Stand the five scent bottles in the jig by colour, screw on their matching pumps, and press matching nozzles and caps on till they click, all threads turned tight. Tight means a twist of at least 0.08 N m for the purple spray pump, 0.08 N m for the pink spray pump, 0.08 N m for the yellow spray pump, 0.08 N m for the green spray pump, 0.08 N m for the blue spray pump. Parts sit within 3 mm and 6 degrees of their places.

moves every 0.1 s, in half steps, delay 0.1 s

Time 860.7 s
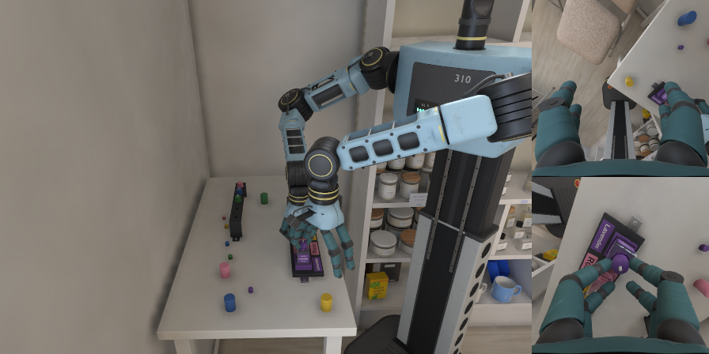C527 R513663465500600500414500449018t518483631i519517631m481514630r481487630e518585537 L519626405500600500442500581112t519566631i519434631m481434631r481566631e589544385

R506498501500524500500t500512496i500483493m500488495r500511495
R511498504500552500500i500483493m500493497
R518498503500590500500
R522498502500620500500
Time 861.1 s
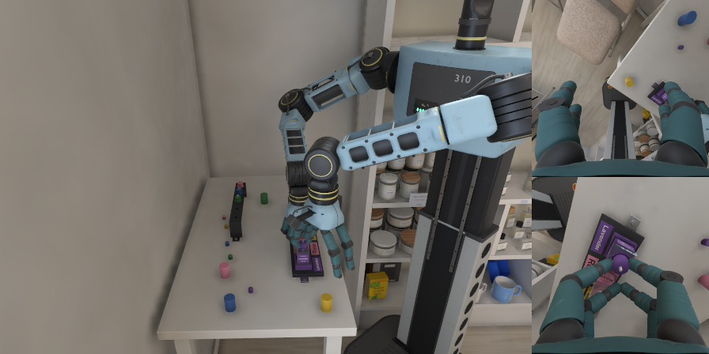C527 R514664465500600500407500464016t518484630i519516630m481506627r481494627e519585538 L519626405500600500442500581112t519566631i519434631m481434631r481566631e589544385

R525498498500640500500
R525498494500648500500
R524500490500650500500
R521498485500652502500
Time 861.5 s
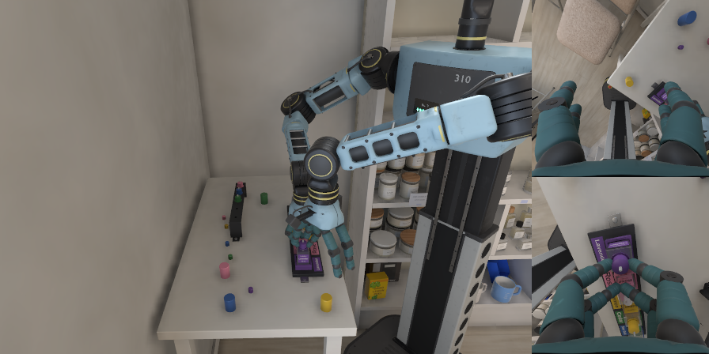C527 R517664465500600500405500530016t518484631i519516630m481506627r481494627e521588539 L519626405500600500442500581112t519566631i519434631m481434631r481566631e589544385

R517498483500652502500
R514498480500652500500
R510500477500650500500
R504500476500650500500
